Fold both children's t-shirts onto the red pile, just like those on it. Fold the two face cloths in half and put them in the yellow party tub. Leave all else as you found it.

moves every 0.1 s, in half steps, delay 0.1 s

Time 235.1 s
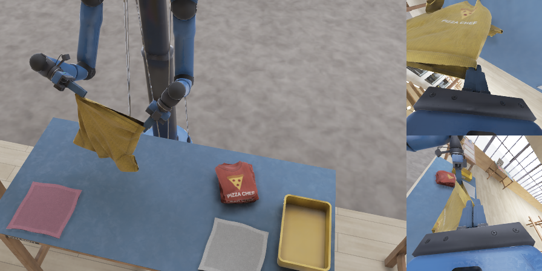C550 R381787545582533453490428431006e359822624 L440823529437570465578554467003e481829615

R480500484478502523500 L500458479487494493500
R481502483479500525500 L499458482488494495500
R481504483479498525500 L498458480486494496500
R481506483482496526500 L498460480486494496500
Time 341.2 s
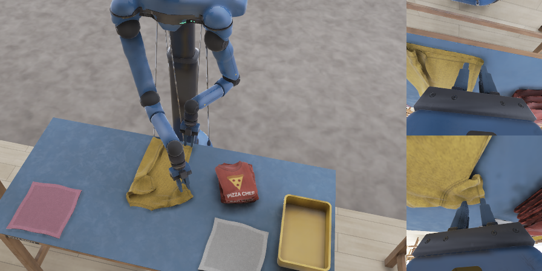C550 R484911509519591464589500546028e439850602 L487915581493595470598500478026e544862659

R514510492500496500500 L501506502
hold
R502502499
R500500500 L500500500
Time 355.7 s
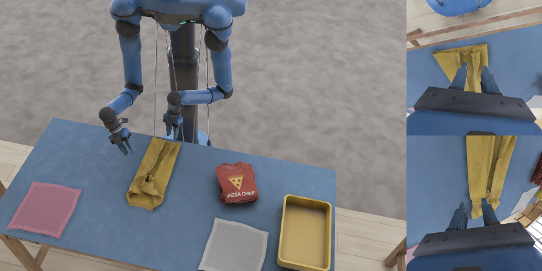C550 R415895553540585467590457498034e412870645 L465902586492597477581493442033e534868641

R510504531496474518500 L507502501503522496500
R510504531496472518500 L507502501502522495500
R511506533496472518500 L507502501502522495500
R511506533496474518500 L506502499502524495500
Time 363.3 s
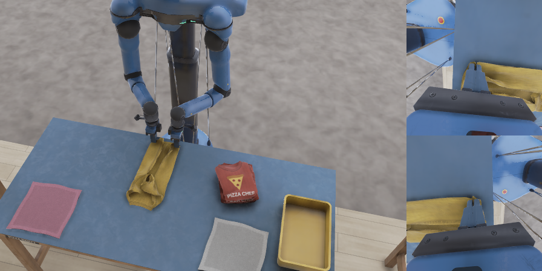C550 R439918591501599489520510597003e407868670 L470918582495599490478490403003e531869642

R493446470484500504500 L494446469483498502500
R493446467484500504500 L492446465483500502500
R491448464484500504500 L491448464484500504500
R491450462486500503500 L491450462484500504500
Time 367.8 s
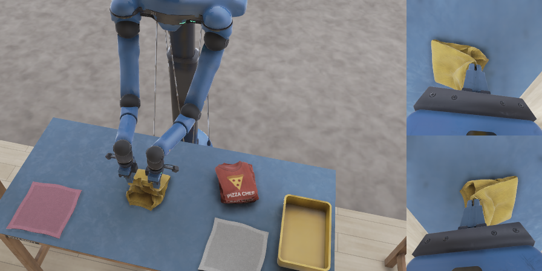C550 R420893507503600497520503598003e416843589 L451893500496600498479497402003e490842572

R495520482510500497500 L498520483510500497500
L499510494
R500500500
hold
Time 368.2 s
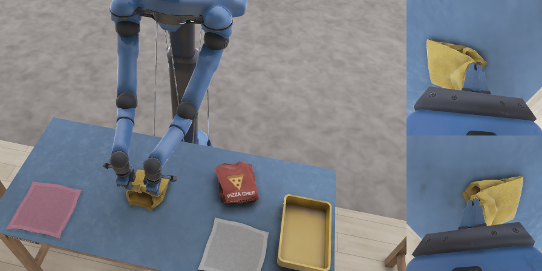C550 R419897502505600504520495598003e415832580 L450897495498600505479505402003e486830564

L499498503502500499500
hold
hold
hold
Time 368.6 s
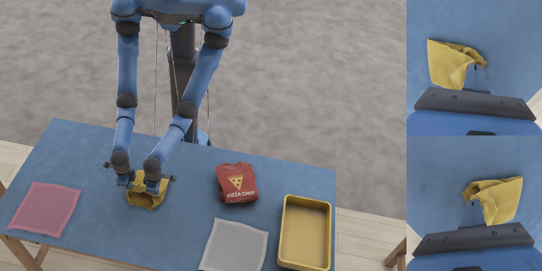C550 R419897503505600504520495598003e415833580 L450897495498600506479505402003e486829563

hold
R501506502e499508498 L501506502e503510501
R501522502e499522498 L501522502e503526501
R500538500e499534498 L500538500e500536500
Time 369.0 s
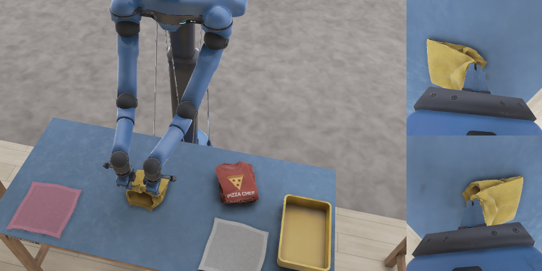C550 R419898503505600504520495598003e415833580 L450898495498600506479505402003e486830563

R499546498e499538498 L499544498e499540498
R499544498e499540498 L499544498e500542500
R500532500e500542500 L500534500e501544502
R501516502e500528500 L501518502e501528502
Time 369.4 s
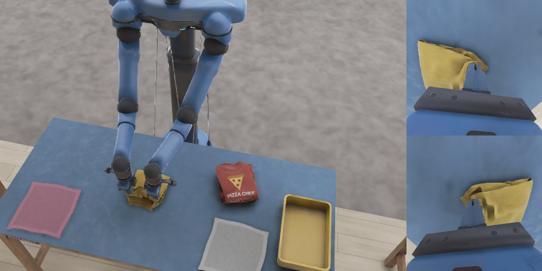C550 R419908503505600504520495598003e415842580 L450907495498600506479505402003e486839563

hold
hold
hold
L500500500
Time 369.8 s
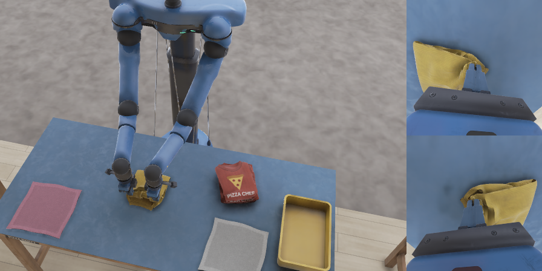C550 R419909503505600504520495598003e415845580 L450910495498600506479505402003e486842563

hold
R498506501 L500504500
R498516501e499514498 L501514502e500516500
R501522502e499526498 L501522502e501530502
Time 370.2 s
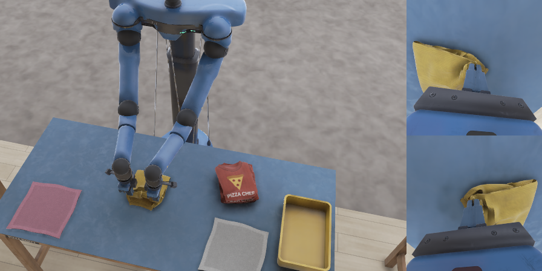C550 R419910503505600504520495598003e415845580 L450910495498600506479505402003e486842563

R501520502e500524500 L500522500e500526500
hold
R500500500
hold
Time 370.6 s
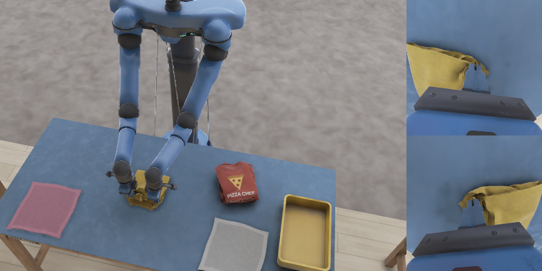C550 R419914503505600504520495598003e415850580 L450914495498600506479505402003e486846563

hold
L501500502
hold
hold
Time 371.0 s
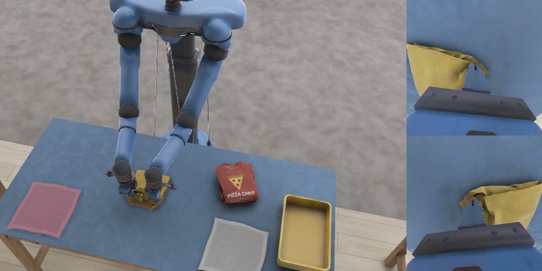C550 R419914503505600504520495598003e415850580 L450914495498600506479505402003e486846563

R500500496 L498500496
R497500490502498499500 L497502490
R495500487 L497502486
R497502486 L497502486501502502500
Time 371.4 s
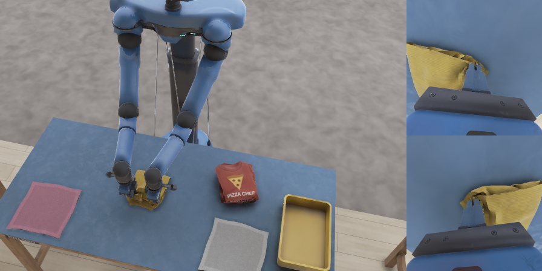C550 R418914502505600505520495598003e415847579 L450914494498600506479505402003e486844562

R498502488 L497502486
R498500488 L498500488
R498500492
hold
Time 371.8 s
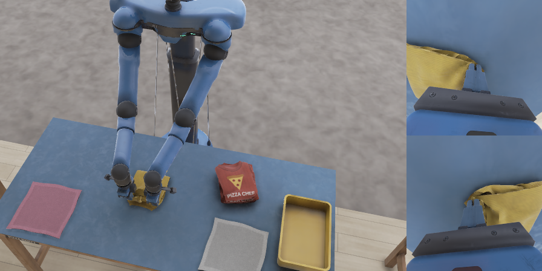C550 R418914499505600505520494598003e414841574 L449915491497600506478506403003e484834557

hold
hold
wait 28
R500500500500500500516 L500500500500500500516
hold
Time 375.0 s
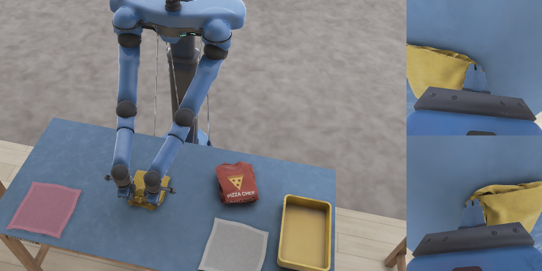C550 R418915498505600505520494598003e414840574 L449915491497600506478506403003e484834557

hold
hold
hold
R501498502
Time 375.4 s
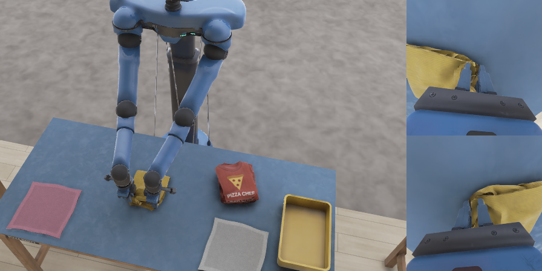C550 R418915498505600505520494598019e414840574 L449915491497600506478506403019e484833557

hold
hold
R500498496498500501500 L499498498497500499500
R496498484490500503500 L496498484491498500500
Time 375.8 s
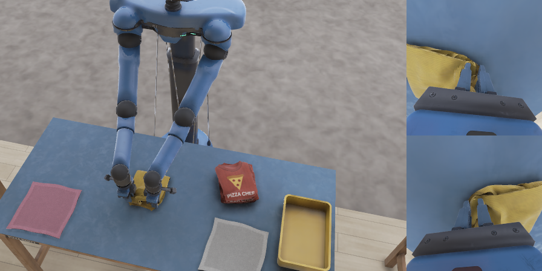C550 R418915498505600505520494598019e414840574 L449915491497600506478506403019e484833556

R494496472484500504500 L493498470484498504500
R490494457479500507500 L490494457478500505500
R490486453476500506500 L490488453475500505500
R493468467481500503500 L491466464481500503500
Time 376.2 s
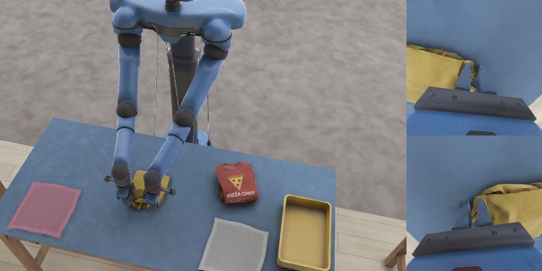C550 R416914492502600494520506598019e415841575 L448914485495600495479494402019e484836558

R497450486488500502500 L495450487489500504500
R503446510492500502500 L500446513492500502500
R508450532 L508452535496500500500
R512462546496500502500 L511462549496500500500
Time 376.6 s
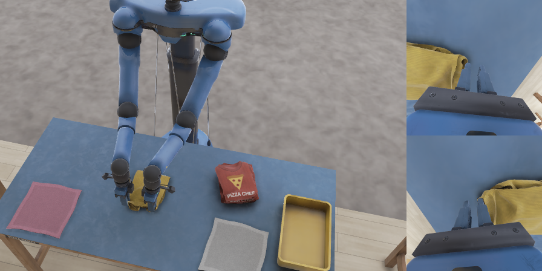C550 R416905489500599483519517597019e415847579 L447905481493599484479483404019e486845562

R511474553496500502500 L513472557496500502500
R510488556498502501500 L514488559498500501500
R512498555498502501500 L515498556
R513504557498500501500 L513502557500500500500
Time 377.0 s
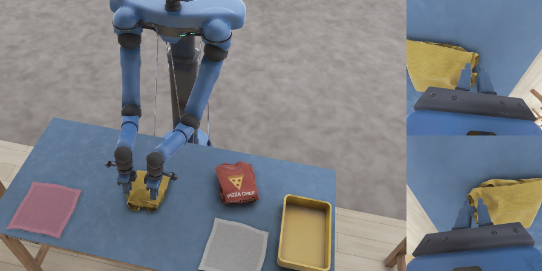C550 R418898499498598480520520596019e416860589 L449898493492598481479480404019e489859573

R515504560 L512502560498500501500
R515502560499500498500 L513504561
R515502560497500499500 L515504560497500499500
R514504559 L514504559
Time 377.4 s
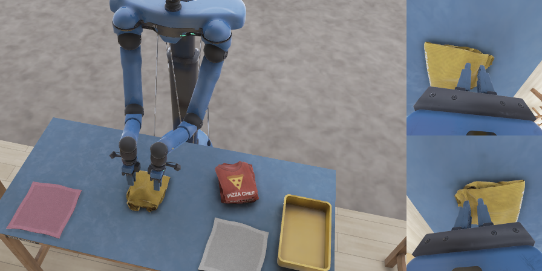C550 R421899512498598478520521596019e417869600 L452899506492598480479478405019e493869583

R513506557 L511506558
R514512554503500501500 L511512553
R513520552504500500500 L512520551504500500500
R510524547 L511524549
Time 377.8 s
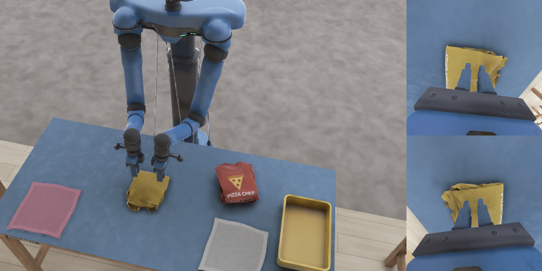C550 R424900525498598478519522596019e418876611 L455900518492597479479477405019e497876594

R510524543504500498500 L508524544504500498500
R508520532 L507520533504500498500
R505516522503500501500 L504514520
L503508510
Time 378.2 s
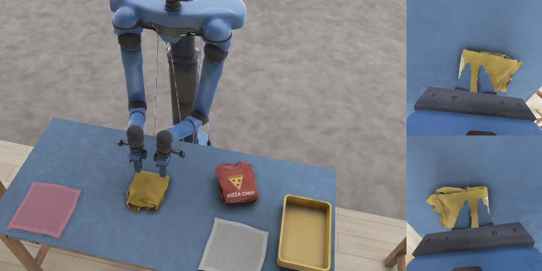C550 R426905535499598480520520596019e418880619 L457905528493598481479480404019e500879601

R501502502 L501502502
hold
hold
R501508502502500499526 L500506500503500501526
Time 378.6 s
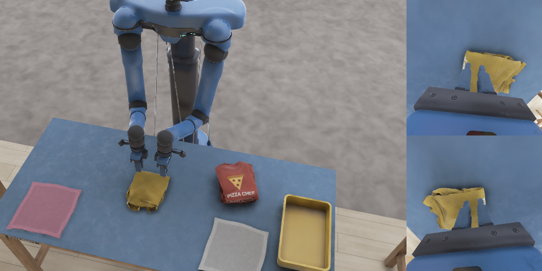C550 R426906536498598481520519596019e418880620 L457907529493598482479481404019e501880602

R501516502505500497500 L501516502506500499500
R501518502505500497500 L503518501506500499500
R501518502505500497500 L503518501506500499500
R501518502506500499500 L503518501506500499500
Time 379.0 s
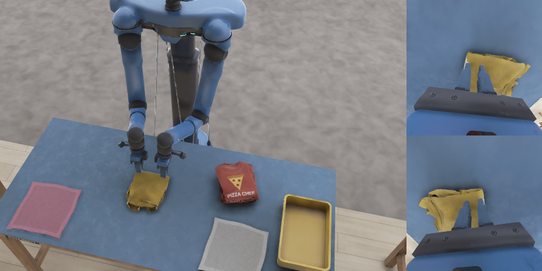C550 R426909536500599483520516597025e418880620 L457909529493599485479484404019e501880601

R501514502506500499500 L503514501506500499500
R501510502 L501508502
hold
hold
